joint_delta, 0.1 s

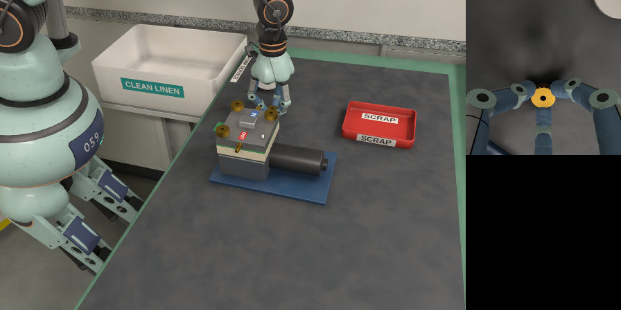R joints -16 36 101 -4 35 3, 467 146 30, 0 1 -100, 96 28 1, 19, tips 0 -18 147, 16 8 146, -15 9 145. Torso joints 258. Base. Camera 595 -674 603, -21 73 -66, 97 23 -6

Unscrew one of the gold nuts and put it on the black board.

R500501500500499500485t500507497i493494497m506496497 B500500500
